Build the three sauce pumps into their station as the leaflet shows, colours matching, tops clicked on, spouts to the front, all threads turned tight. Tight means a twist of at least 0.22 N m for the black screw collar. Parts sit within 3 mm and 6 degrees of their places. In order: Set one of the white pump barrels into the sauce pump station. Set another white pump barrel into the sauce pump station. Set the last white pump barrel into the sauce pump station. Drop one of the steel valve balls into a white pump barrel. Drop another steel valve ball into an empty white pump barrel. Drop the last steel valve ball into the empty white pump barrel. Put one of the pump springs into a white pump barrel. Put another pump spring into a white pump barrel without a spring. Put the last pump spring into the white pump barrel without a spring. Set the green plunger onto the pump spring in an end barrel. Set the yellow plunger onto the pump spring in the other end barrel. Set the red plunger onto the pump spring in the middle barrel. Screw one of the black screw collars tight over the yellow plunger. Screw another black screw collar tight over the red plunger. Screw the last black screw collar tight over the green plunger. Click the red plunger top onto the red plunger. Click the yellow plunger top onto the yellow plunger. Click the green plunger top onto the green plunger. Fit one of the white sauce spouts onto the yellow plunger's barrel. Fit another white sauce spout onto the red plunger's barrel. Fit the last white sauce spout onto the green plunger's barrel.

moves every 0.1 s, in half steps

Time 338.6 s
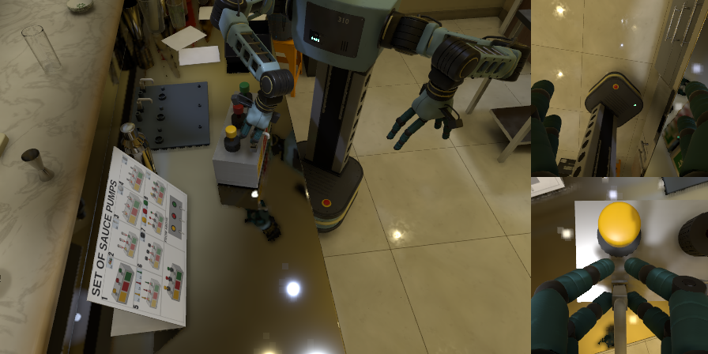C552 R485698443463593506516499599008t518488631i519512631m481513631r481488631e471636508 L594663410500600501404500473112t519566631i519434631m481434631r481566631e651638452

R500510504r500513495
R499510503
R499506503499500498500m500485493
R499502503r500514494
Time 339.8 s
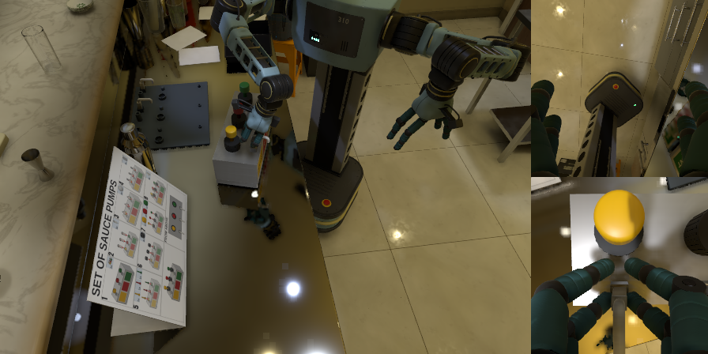C552 R486702443463593507516499599008t518488631i519512631m481512631r481487631e471638508 L594663410500600501404500473112t519566631i519434631m481434631r481566631e651638452

hold
hold
hold
Rt500494500i500506500m500492495r500509495
Rt500491500i500509500m500496495r500505495
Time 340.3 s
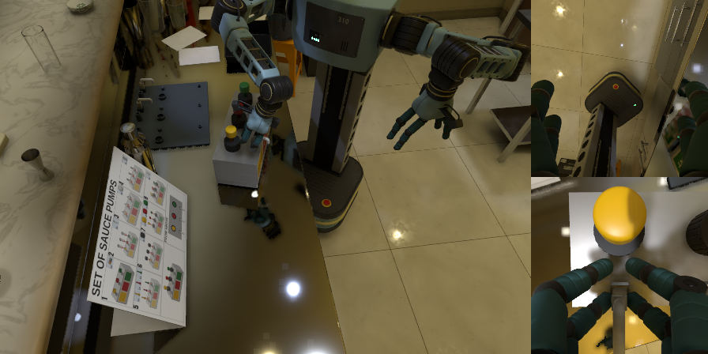C552 R485703443463593507516499599013t518485631i519515631m481513631r481487631e471638507 L594663410500600501404500473112t519566631i519434631m481434631r481566631e651638452

Rm500497496r500503496
Rm500498497r500501497
Rm500499498r500500498
Rm500501499r500499499
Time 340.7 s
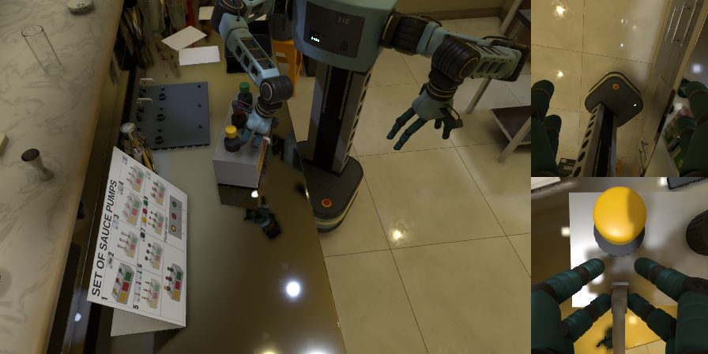C552 R485703443463593507516499599025t518479631i519521631m481514628r481486628e471638507 L594663410500600501404500473112t519566631i519434631m481434631r481566631e651638452

Rm500502500r500498500
Rm500503501r500497501
Rm500505502r500496502
Rm500505502r500495502
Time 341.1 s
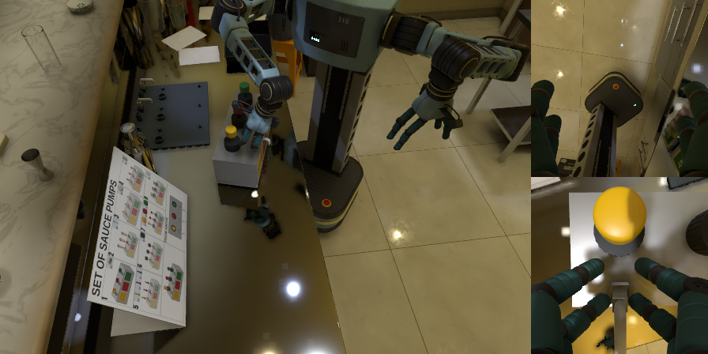C552 R485703443463593507516499599026t518479631i519521631m481517629r481483629e471638507 L594663410500600501404500473112t519566631i519434631m481434631r481566631e651638452

Rm500504502r500496502
hold
R500496504m500502501r500498501
R500474504
R498446505
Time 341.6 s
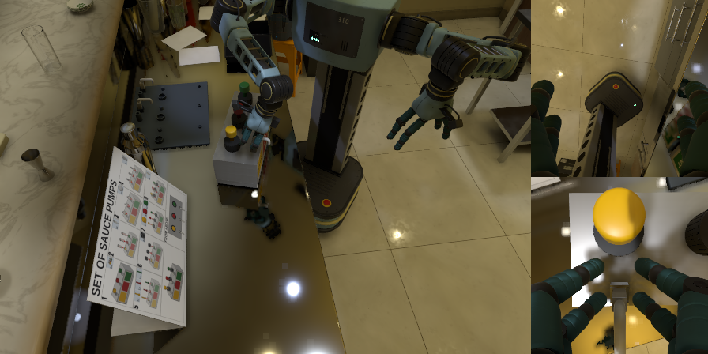C552 R485702443463593506516499599026t518479631i519521631m481521631r481479631e471638508 L594663410500600501404500473112t519566631i519434631m481434631r481566631e651638452

R490416508
R479398517
R451402535501496502500
R427416553502494504500
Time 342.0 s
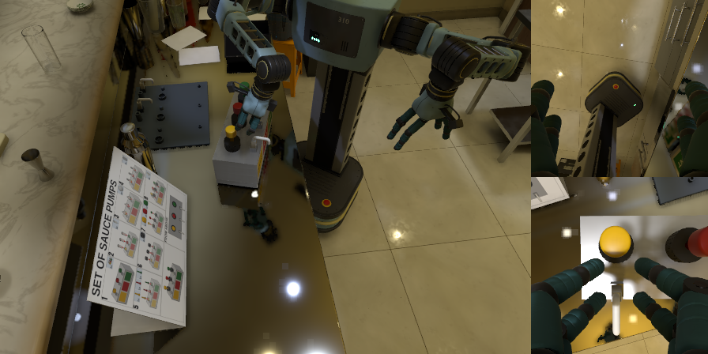C552 R482686446463593506515500599026t518479631i519521631m481521631r481479631e468631512 L595663410500600501404500473112t519566631i519434631m481434631r481566631e651638452

R406438566502494504500
R398456574502494504500e435474580
R393470576502494504500
R392480578502492506500
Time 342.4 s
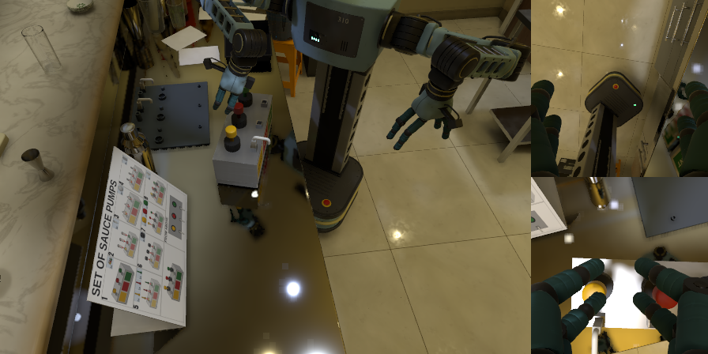C552 R465677457461592504511500599026t518479631i519521631m481521631r481479631e457625526 L594663410500600501404500473112t519566631i519434631m481434631r481566631e651638452

R392488578502492506500
R390496579502492506500
R388500580502492504500
R388506580502492504500
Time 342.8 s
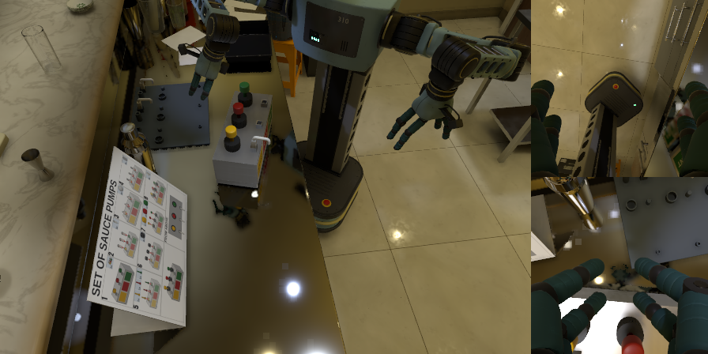C552 R446676470458591502506500600026t518479631i519521631m481521631r481479631e447627543 L594663410500600501404500473112t519566631i519434631m481434631r481566631e651638452

R390510579500494506500
R392514578500494506500e475526588
R393518578500492506500e481528587
R393522576500492506500
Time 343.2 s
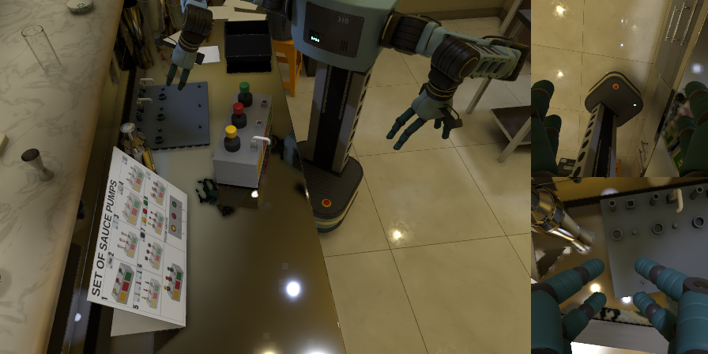C552 R426678484456590500501500600026t518479631i519521631m481521631r481479631e442632560 L594663410500600501404500473112t519566631i519434631m481434631r481566631e651638452

R393526576500492506500
R393530576500494504500
R394536575500494504500
R396542574500494506500
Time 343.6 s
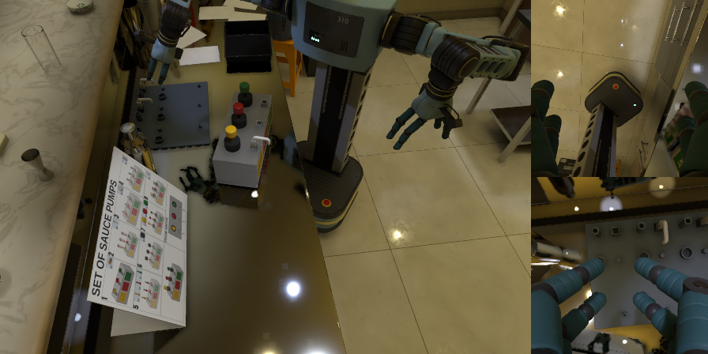C552 R407683496454589498497501600026t518479631i519521631m481521631r481479631e440640574 L594663410500600501404500473112t519566631i519434631m481434631r481566631e651638452

R398548574500492506500
R402554572500492506500
R403560569500492506500
R409568567500494506500
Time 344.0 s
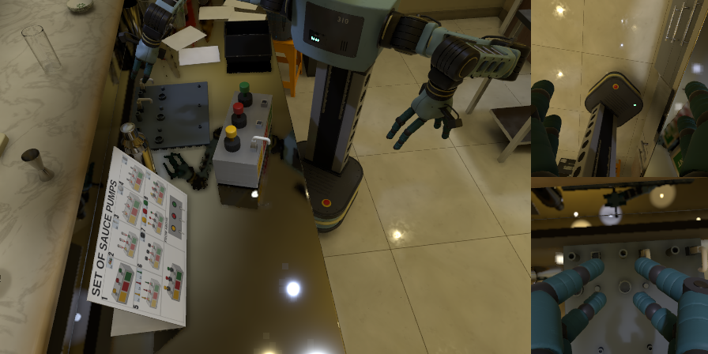C552 R390692509452587496492500600026t518479631i519521631m481521631r481479631e441647583 L594663410500600501404500473112t519566631i519434631m481434631r481566631e651638452

R415580562500494504500
R426592556500494504500
R438602544
R455606533
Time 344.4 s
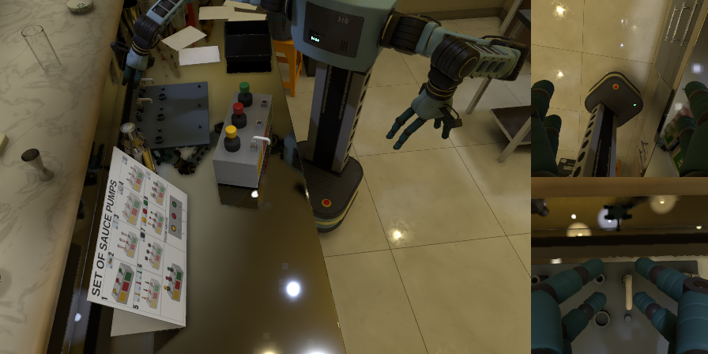C552 R376707518450587495489500599026t518479631i519521631m481521631r481479631e442651587 L594663410500600500404500473112t519566631i519434631m481434631r481566631e651638452

R474594521499498503500
R489574511
R500546504
hold
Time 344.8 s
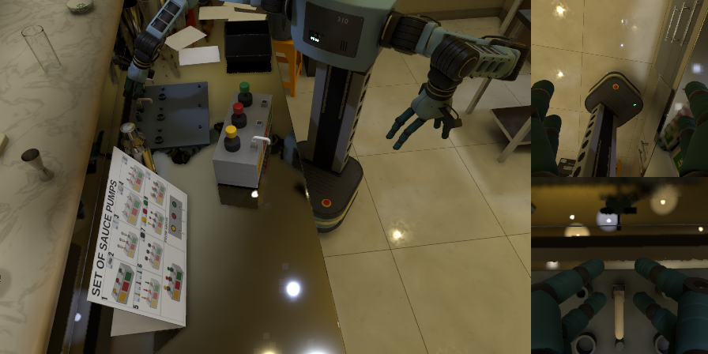C552 R372722521450586494488500599026t518479631i519521631m481521631r481479631e441653585 L594663410500600500404500473112t519566631i519434631m481434631r481566631e651638452

hold
hold
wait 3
R502498499
hold
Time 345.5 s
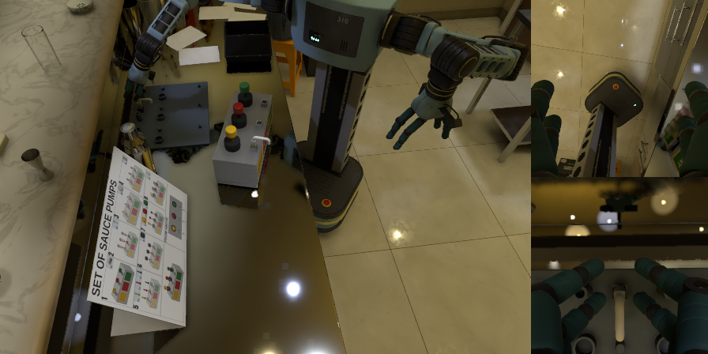C552 R372722520449586494488500599026t518479631i519521631m481521631r481479631e441653585 L594663410500600500404500473112t519566631i519434631m481434631r481566631e651638452

hold
R503498501
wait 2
R503514501
R503530501
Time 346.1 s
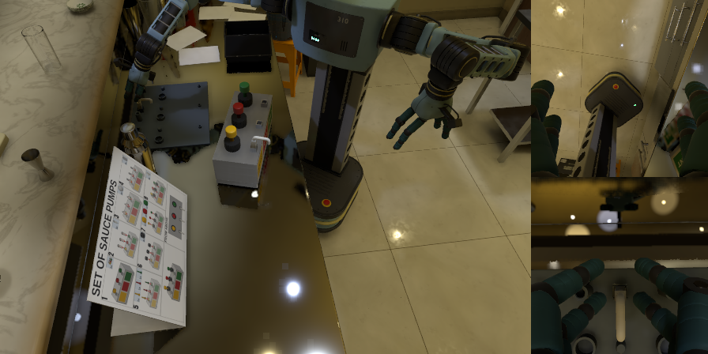C552 R372724520449586494488500599026t518479631i519521631m481521631r481479631e441653585 L594663410500600500404500473112t519566631i519434631m481434631r481566631e651638452

R503544503501498502500
R501548502
R503542501
R503530501
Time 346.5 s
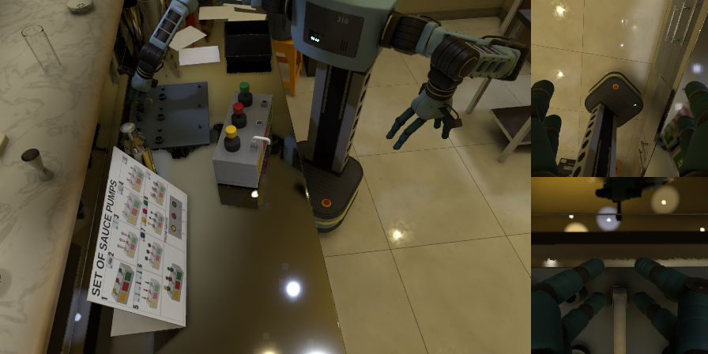C552 R372732520449586494487499599026t518479631i519521631m481521631r481479631e440654582 L594663410500600500404500473112t519566631i519434631m481434631r481566631e651638452

R503514501
R503506501
hold
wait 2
Rt500504500i500495500m500495500r500505500
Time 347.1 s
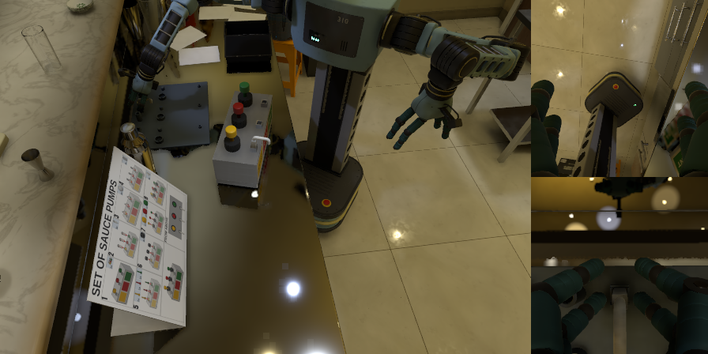C552 R372733520449586494487500599026t518479631i519521631m481521631r481479631e440654582 L594663410500600500404500473112t519566631i519434631m481434631r481566631e651638452

hold
Rt500504500i500495500r500505500
Rt500504500i500495500m500495500r500505500
Rt500504500i500495500m500495500r500505500
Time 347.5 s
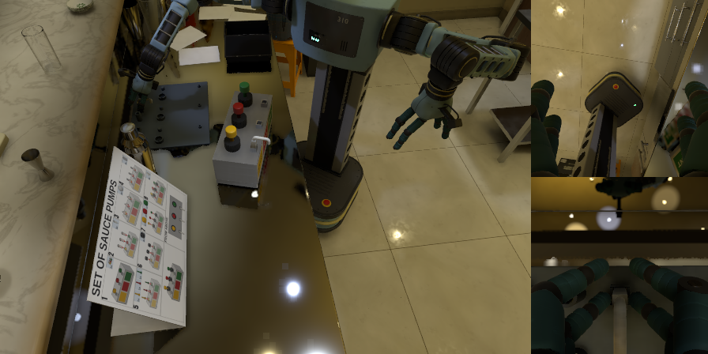C552 R372733520449586494487500599016t518484631i519516631m481516631r481484631e440654582 L594663410500600500404500473112t519566631i519434631m481434631r481566631e651638452

Rt500502500i500498500m500498500r500501500
Rt500502499i500495498m500495498r500505498
Rt500505498i500491496m500491496r500510496
Rt500506498i500490496m500490496r500511496
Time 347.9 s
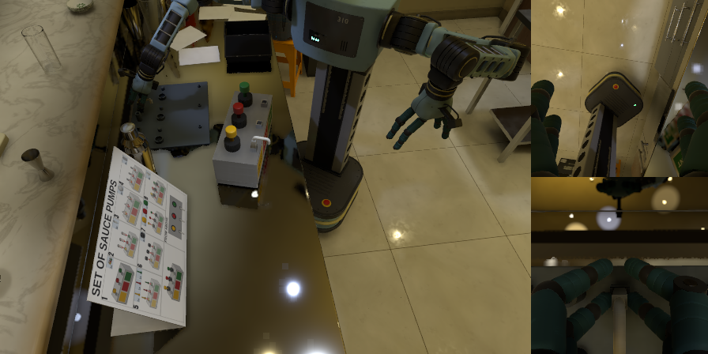C552 R372733520449586494487500599007t518487630i519510630m481513630r481487631e440654582 L594663410500600500404500473112t519566631i519434631m481434631r481566631e651638452

Rm500490496r500511496
Rr500510496
Ri500498499
R503488501
R503468501t500496501i500505502m500497499r500503499
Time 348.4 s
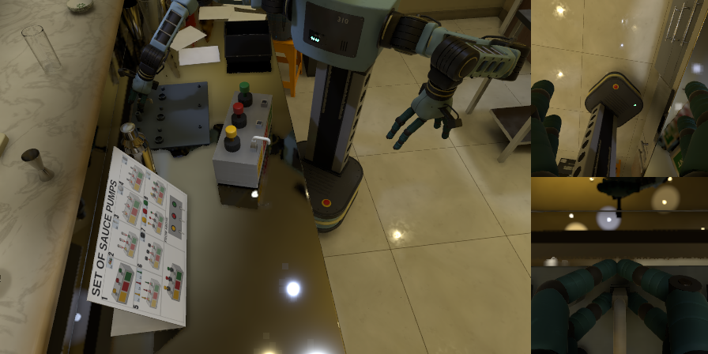C552 R372733520449586494487500599000t518491629i519505628m481513630r481487631e440654582 L594663410500600500404500473112t519566631i519434631m481434631r481566631e651638452

R503452501
R503448503t500498500i500502501m500495498r500505498
R503458503t500503499i500496498m500490496r500511496
R501476502
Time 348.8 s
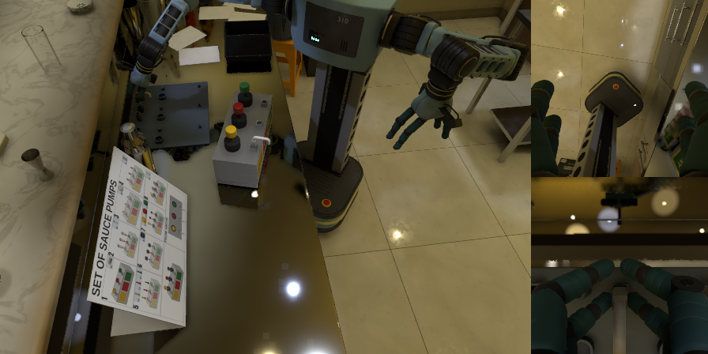C552 R373725520449586493487500599003t518489629i519508629m481513630r481487631e441653585 L594663410500600500404500473112t519566631i519434631m481434631r481566631e651638452

Rr500510496
hold
hold
hold
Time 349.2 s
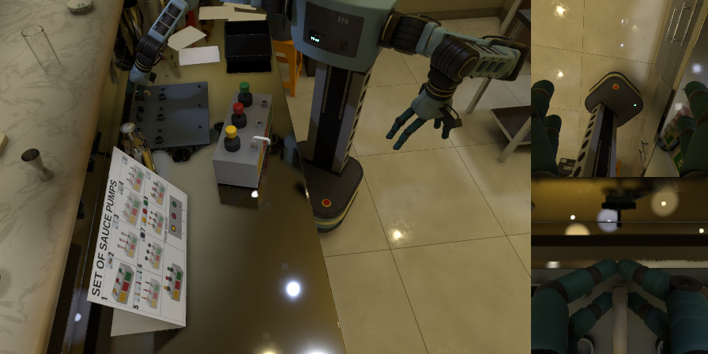C552 R372724520449586494487500599000t518491629i519505628m481513630r481488631e441653585 L594663410500600500404500473112t519566631i519434631m481434631r481566631e651638452

R504470500
R506442500
R516406496
R526388494499502498500
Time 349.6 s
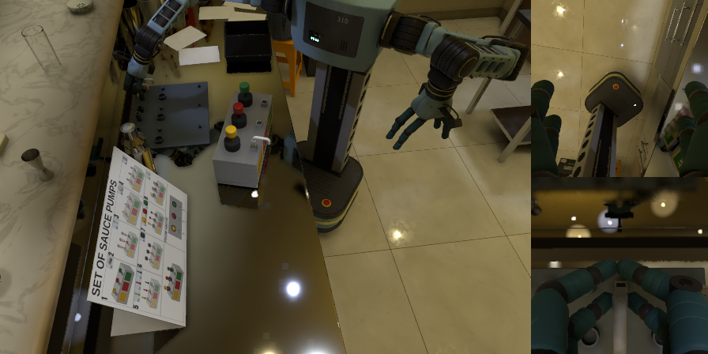C552 R374713520449586493487500599000t518491629i519505628m481513630r481488631e442653587 L594663410500600500404500473112t519566631i519434631m481434631r481566631e651638452

R540378486
R553378481501504497500
R567384475501506497500
R580392470501506497500
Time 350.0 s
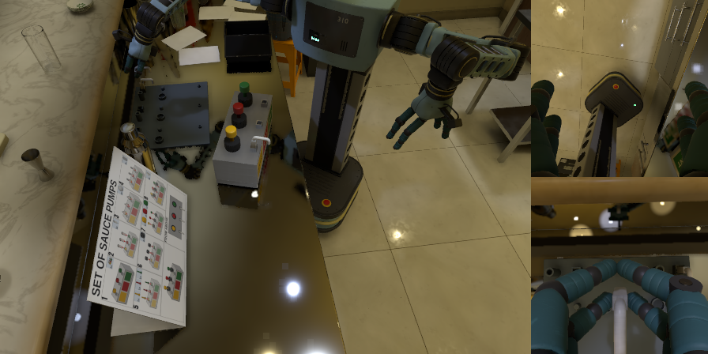C552 R383692516450586494489501599000t518491629i519505628m481513630r481488631e443651590 L594663410500600500404500473112t519566631i519434631m481434631r481566631e651638452

R592404467501506497500
R602414463501508497500
R609426460500508496500
R614434456500508496500e491464461
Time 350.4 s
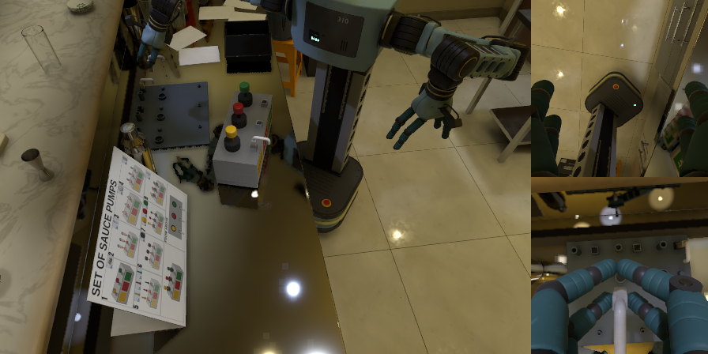C552 R401678510450587496493501600000t518491629i519505628m481513630r481488631e442648586 L594663410500600500404500473112t519566631i519434631m481434631r481566631e651638452

R618444455502508495500e491454452
R622452455502510495500e492454443
R624462454502510495500e493456436
R628472453500510496500e496458431
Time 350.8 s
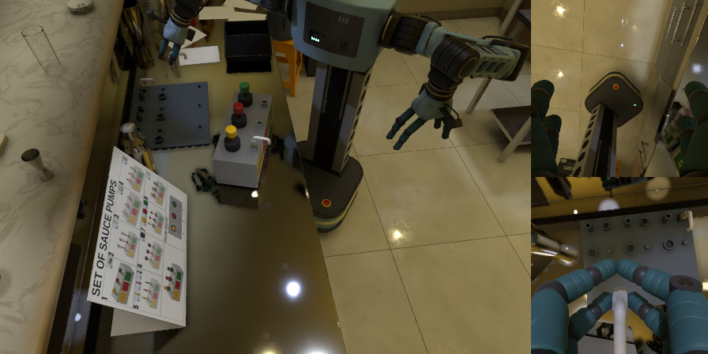C552 R422670501452588499499501600000t518491629i519505628m481513630r481488631e441641578 L594663410500600500404500473112t519566631i519434631m481434631r481566631e651638452

R628480453500508496500e500456425
R629488452500508496500e506454418
R629494452500508494500e516442416
R631502451500508494500e528428415
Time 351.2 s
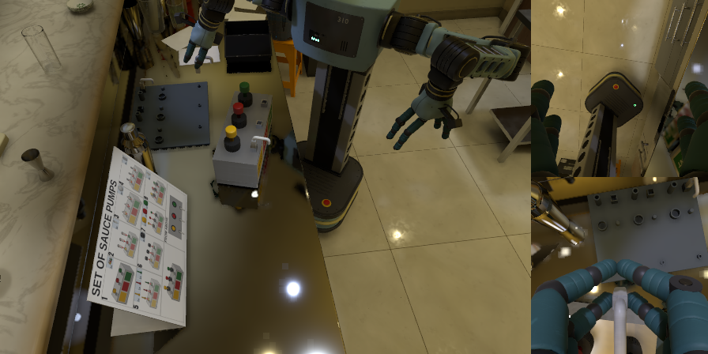C552 R444668493454589501504501600000t518491629i519505628m481513630r481488631e441632564 L594663410500600500404500473112t519566631i519434631m481434631r481566631e651638452

R630510454500510494500e539420415
R628518455500510496500e546430410
R626528455500510496500e545452404
R622540455500508494500e546472400
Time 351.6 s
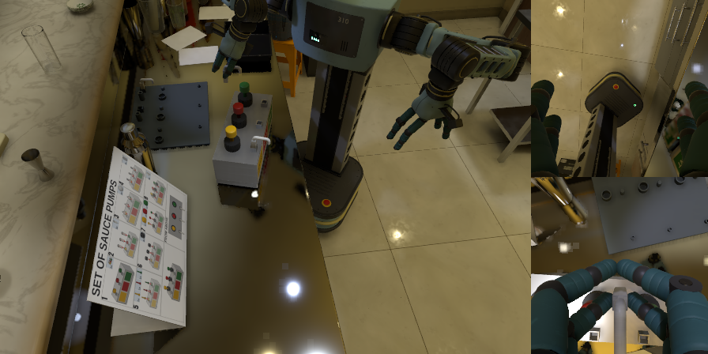C552 R467671484455589504509500600000t518491629i519505628m481513630r481488631e449620549 L594663410500600500404500473112t519566631i519434631m481434631r481566631e651638452

R618554456498508494500
R611566459498508494500
R597582467498506494500
R579592472498506494500
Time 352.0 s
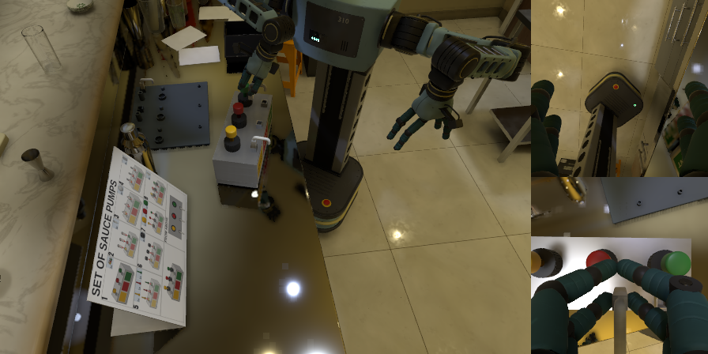C552 R485683477457590505514501599000t518491629i519505628m481513630r481488631e457619531 L594663410500600500404500473112t519566631i519434631m481434631r481566631e651638452

R553590483
R529576492
R513548499
hold
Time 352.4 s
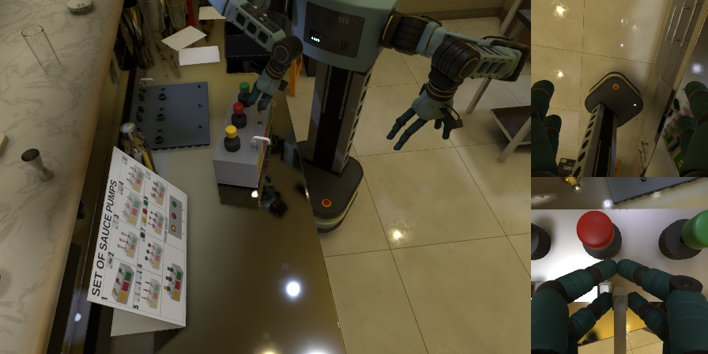C552 R490695475458591506515501599000t518491629i519505628m481513630r481488631e460624523 L594663410500600501404500473112t519566631i519434631m481434631r481566631e651638452

R502506504499500498500
hold
hold
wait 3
R497500503
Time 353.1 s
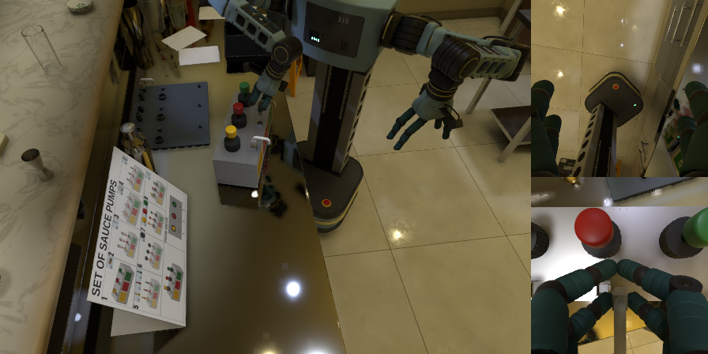C552 R491695475459591506515501599000t518491629i519505628m481513630r481488631e460625523 L594663410500600501404500473112t519566631i519434631m481434631r481566631e651638452

hold
hold
hold
R498502490
R495506476
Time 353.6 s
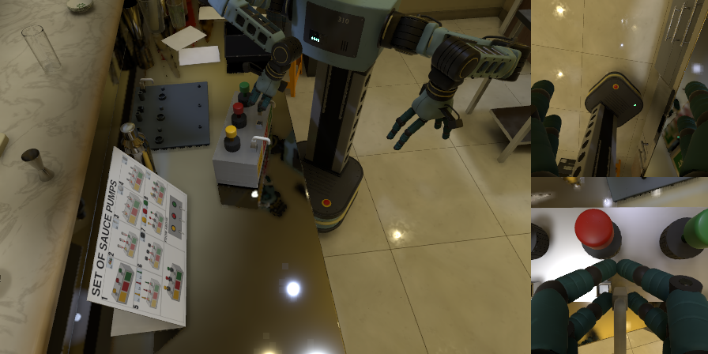C552 R490695475459591506515501599000t518491629i519505628m481513630r481488631e460625523 L594663410500600501404500473112t519566631i519434631m481434631r481566631e651638452

R494510470
R495514472500500500500
hold
R498504494
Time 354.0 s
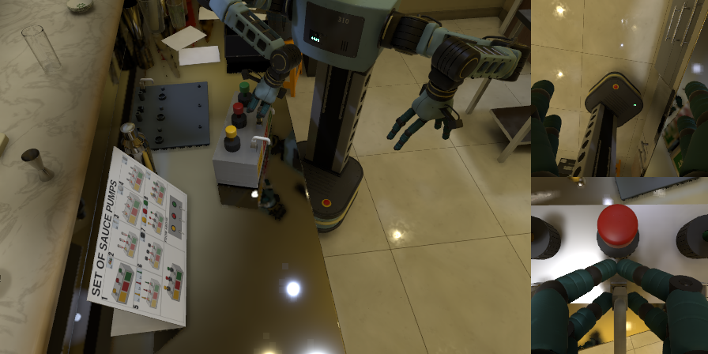C552 R490698469459591506515500599000t518491629i519505628m481513630r481488631e462627520 L594663410500600501404500473112t519566631i519434631m481434631r481566631e651638452

hold
R499500503
hold
hold
hold
